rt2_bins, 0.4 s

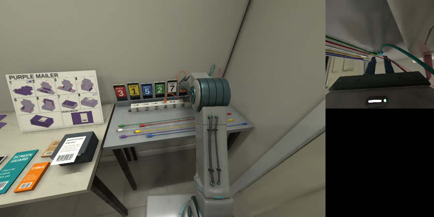R 554 -171 33, -29 -71 -64, 93 -37 0, 23. Head -2 38. Camera 10 147 464, 79 -3 -61, -3 -100 0

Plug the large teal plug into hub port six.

0 126 122 118 128 128 128 202 128 128
